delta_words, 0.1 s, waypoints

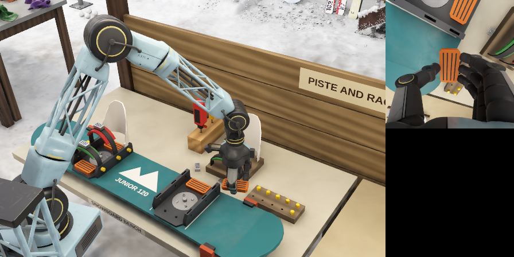R 82 1095 1210, 0 100 0, 26 0 97, 41, tips 0 -34 176, 30 30 178, 0 30 178, -30 31 178. Base. Camera 1239, -4 58 81, 100 6 0

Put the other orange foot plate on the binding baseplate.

R left 66 up 9 near 16 cw 7 close 14t500511497i500494498m500494498r500496499 B500500500
